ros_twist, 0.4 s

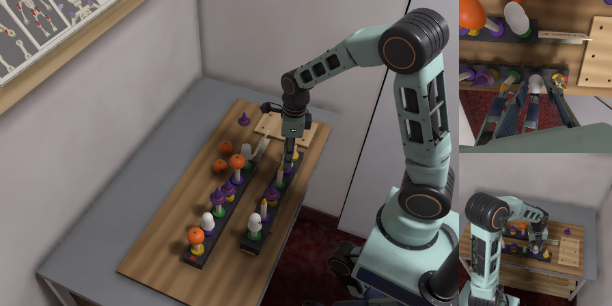R 405 -87 115, 0 1 -100, 44 -90 0, 41. Base. Camera 90 715 1035, 38 -57 -73, -84 -54 -1

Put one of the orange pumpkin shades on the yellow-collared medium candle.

twist: {linear: {x: 0.002, y: 0.000, z: 0.039}, angular: {x: 0.00, y: 0.00, z: 0.00}}
gripper: {position: 0.041}
cmd_vel: {linear: {x: 0.000, y: 0.000}, angular: {z: 0.000}}
